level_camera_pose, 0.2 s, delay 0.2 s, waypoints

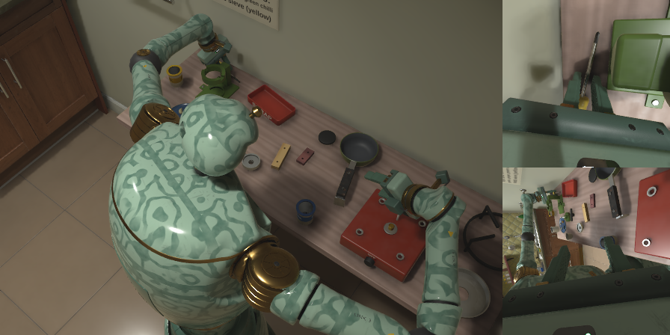R 261 1045 707, -45 57 69, 58 77 -26, 56. L -141 1288 1381, 34 94 2, -72 28 -63, 18. Base. Camera 1308, -3 81 59, 100 4 0
R565761427455557569558577474056 L465822595534594502428528437018 B500500500

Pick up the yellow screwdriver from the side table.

R565761426 L465823595534594502428528437018
